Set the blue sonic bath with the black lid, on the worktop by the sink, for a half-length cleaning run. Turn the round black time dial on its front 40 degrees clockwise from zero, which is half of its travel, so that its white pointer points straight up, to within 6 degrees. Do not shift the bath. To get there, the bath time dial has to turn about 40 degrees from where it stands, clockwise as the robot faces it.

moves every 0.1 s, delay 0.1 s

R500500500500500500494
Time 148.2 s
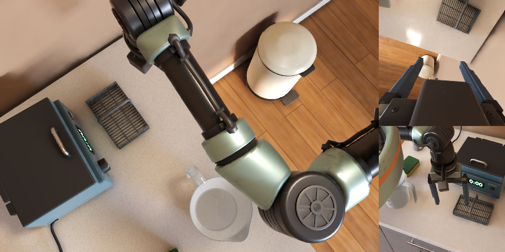C576 R488656319498599512421491561080e536609254

R497503493499501503500
R492507483498502506493
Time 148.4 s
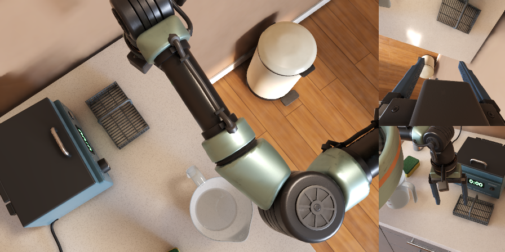C576 R488657318497599512422490561074e537610253

R487513471496504510500
R483518462494505515494
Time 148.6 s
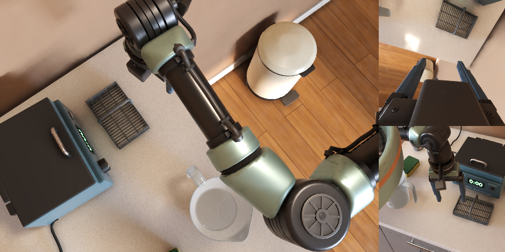C576 R485659311490599509424486564068e539611249

R481520458494505517500e524508473
R479521457494506517494e527509473
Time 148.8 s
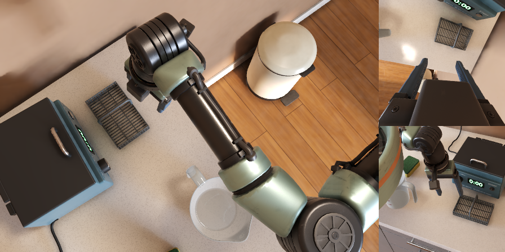C576 R480664302477597505429479567062e545613243

R479522458494506517500
R479523460494506517494
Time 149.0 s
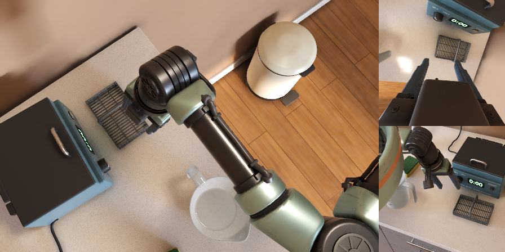C576 R477668295467595503434475571056e548614240

R480524465494505516500
R483524472494504514500
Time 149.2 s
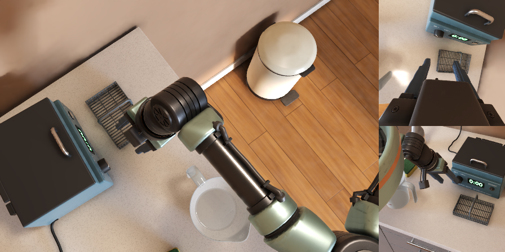C576 R472673286456590501441470575050e554619235

R487521481496504511500e514514493
R491516490497503508500
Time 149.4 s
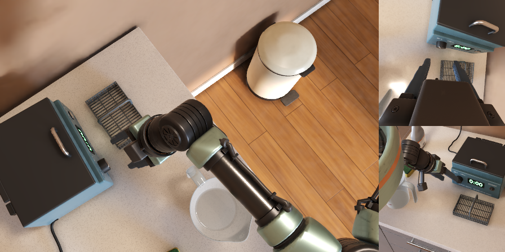C576 R468679280445584499448467578050e559625231

R495509496498501505500
R498504499
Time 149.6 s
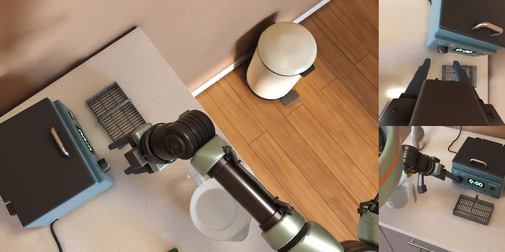C576 R466682279442581498450466580050e561626231

hold
hold
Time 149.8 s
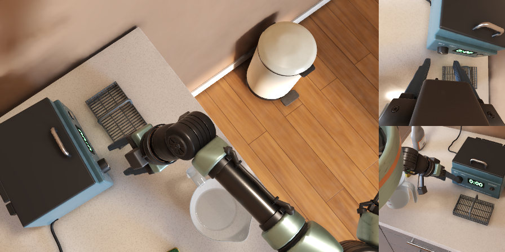C576 R466682279442581498450466580050e561627231

R499500500
R495505500
R490510499
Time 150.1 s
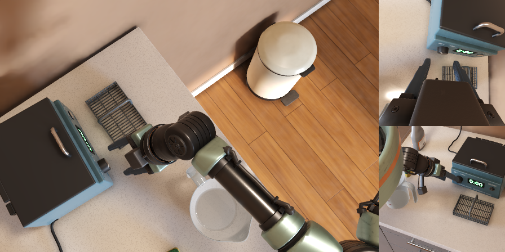C576 R466682279442581498450466579050e560627232

R486515499500501500500
R483518498
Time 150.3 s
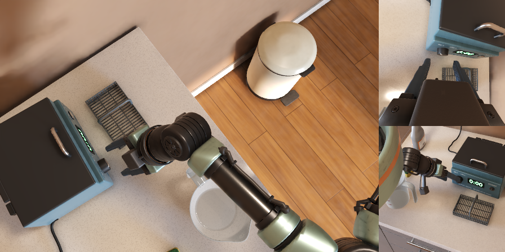C576 R464684279442581498450466579050e559628232

R485517498
R489513499
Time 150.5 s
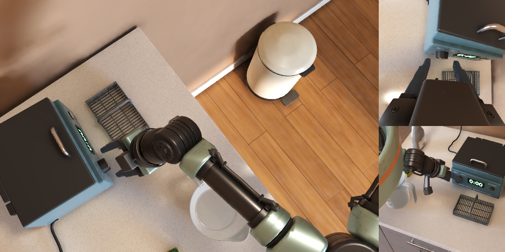C576 R459689278442581499450466580050e556631235

R493508499e495502504
R496505500e497499502
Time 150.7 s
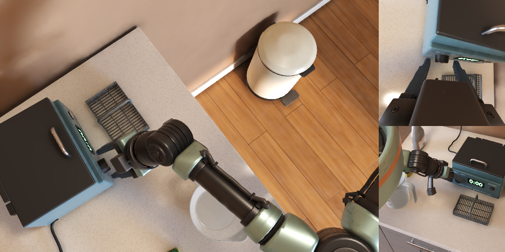C576 R458691278442581498450466580050e556632235

R498502500
hold
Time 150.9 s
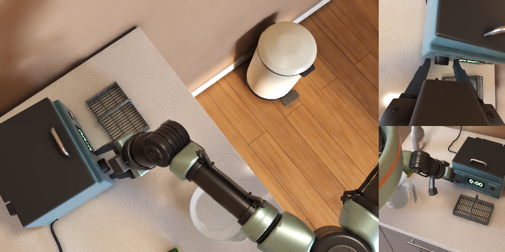C576 R457692278442581499450466580050e555632236

R500500500
R500500500500500500470
hold
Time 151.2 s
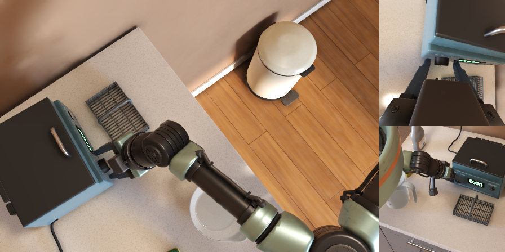C576 R456693278442581499450466580050e555632236

hold
hold
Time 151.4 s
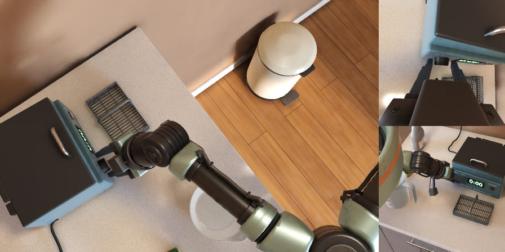C576 R456693278442581498450466580031e555632236

hold
hold
R500500501498501499500
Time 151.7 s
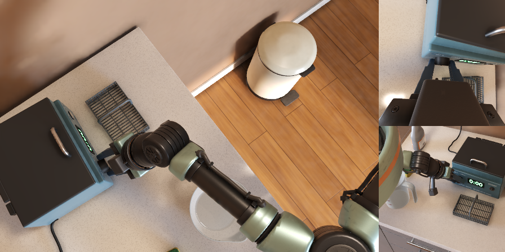C576 R456693278442581498450466580030e555632236

R500500500495500496500
R500500500490500494500
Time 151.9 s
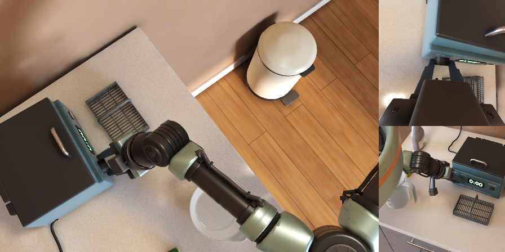C576 R456693278443582496450469581030e553631237

R500500500487500492500
R500500500486500490500
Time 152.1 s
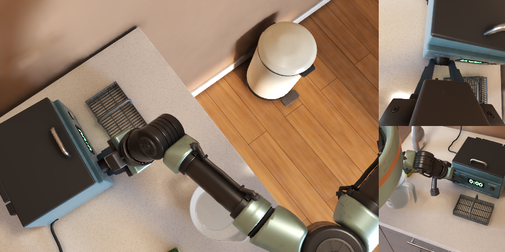C576 R457693278446584491449476582030e551629239

R500500500485500490500
R500500499485500491500e475486525
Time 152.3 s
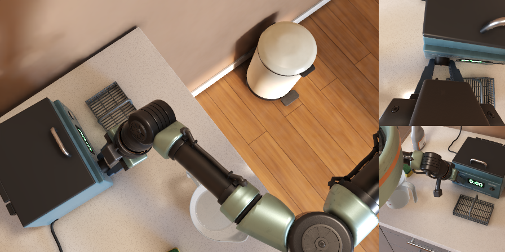C576 R457693278453586482447489584030e545626243

R500500499485501491500
R500500499485501491500
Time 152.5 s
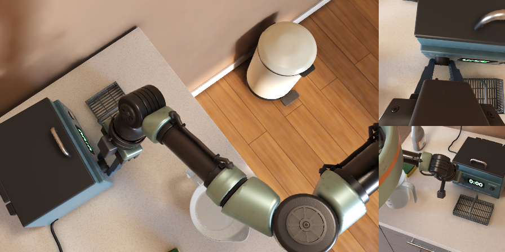C576 R457693277459587472447503585030e540623249

R500500499485501490500
R500500500487500492500
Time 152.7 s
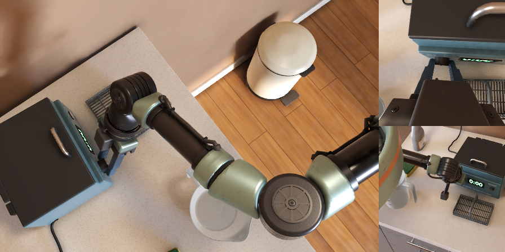C576 R457693277465585461448517584030e535622255

R500500500491501495500
R499500500495500497500
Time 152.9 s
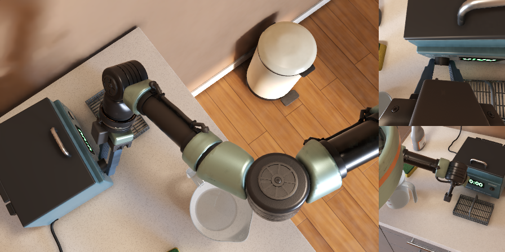C576 R457693277472582451450531581030e531622262

hold
hold
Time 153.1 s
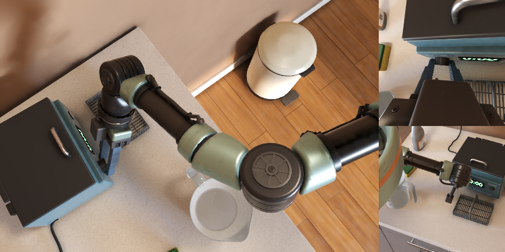C576 R457693277474581448450534580030e530622264

R499500500500500500520
hold
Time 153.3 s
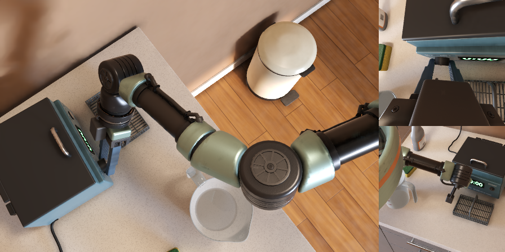C576 R457693277474581448450535580030e530622264

hold
R500500500
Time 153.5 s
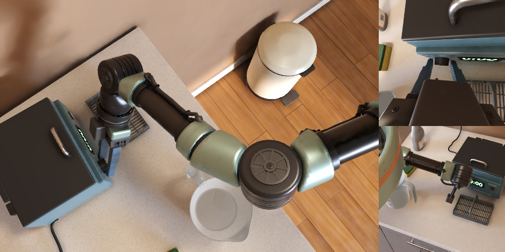C576 R457693277474581448451535580050e530622264

R501498501
R503492505
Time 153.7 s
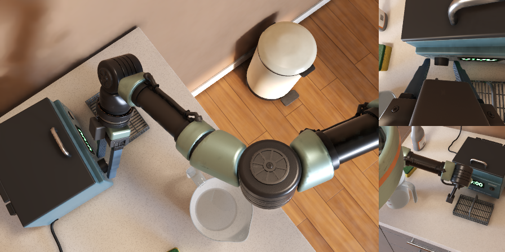C576 R457693277474581448450535580050e530622264

R506484509
R509476514e500484499
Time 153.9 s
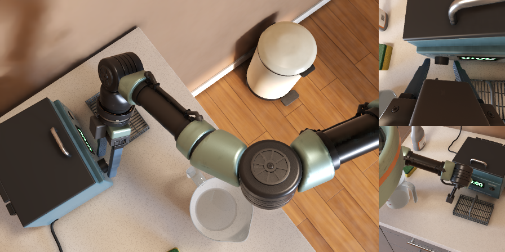C576 R457691278473581448451535580050e530621264

R510471516
R511469517
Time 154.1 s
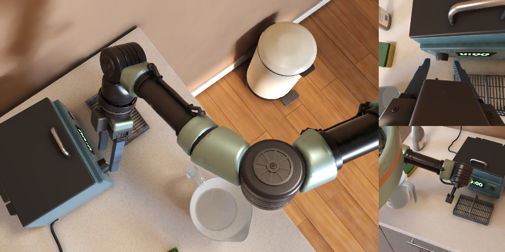C576 R459686281473581448450534580050e530618264

R512470516500500500500
R511474513e500484502
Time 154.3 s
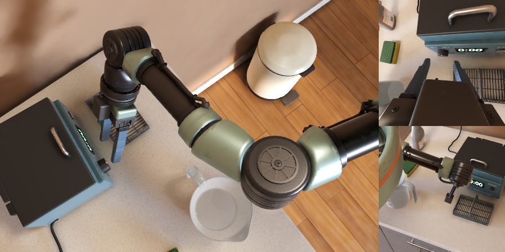C576 R462679285473581448450534580050e530614264

R508480509
R504489506
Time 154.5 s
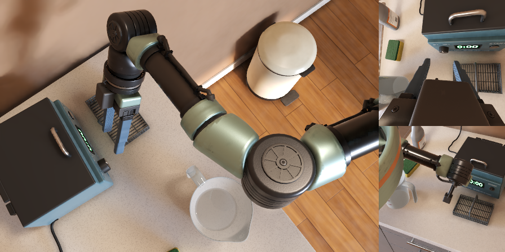C576 R464673288473581449450534580050e530611264

hold
hold
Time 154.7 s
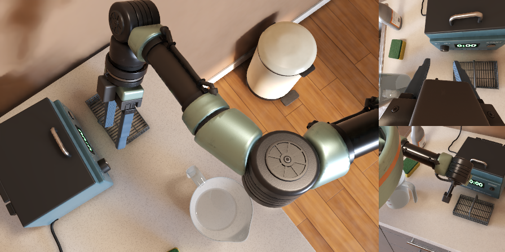C576 R466670289473581449451534580050e530609264

hold
hold
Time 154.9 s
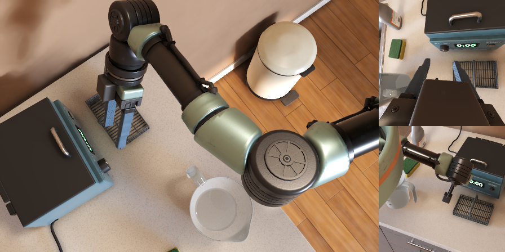C576 R466670289473581448450534580050e530609265

hold
hold
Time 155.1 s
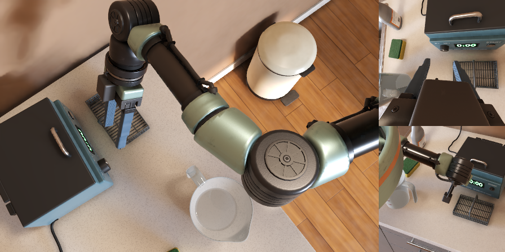C576 R466670289473581448450534580050e530609265

hold
hold
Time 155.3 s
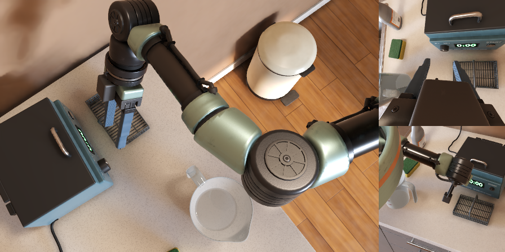C576 R466670289473581448450534580050e530609265

hold
hold
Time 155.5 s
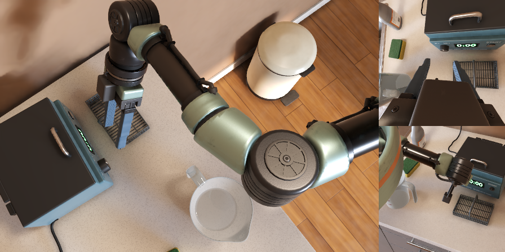C576 R466670289473581448450534580050e530609265

done
